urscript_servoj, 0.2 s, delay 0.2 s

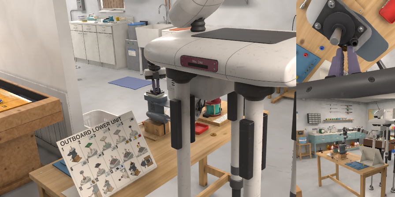R joints 76 107 -88 91 -73 91 50, 712 -262 286, 1 0 -100, -56 -83 0, 9. Torso joints 661. Base. Camera -610 892 858, 73 -60 -33, -65 -75 -7
servoj([1.3325, 1.8733, -1.5385, 1.5937, -1.2684, 1.5894, 0.8695])
rq_move(234)
set_torso([0.661])
set_base([0.000, 0.000, 0.0000])

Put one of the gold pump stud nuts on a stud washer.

servoj([1.3299, 1.8680, -1.5456, 1.5955, -1.2738, 1.5846, 0.8724])
rq_move(240)
set_base([0.000, 0.000, -0.0002])
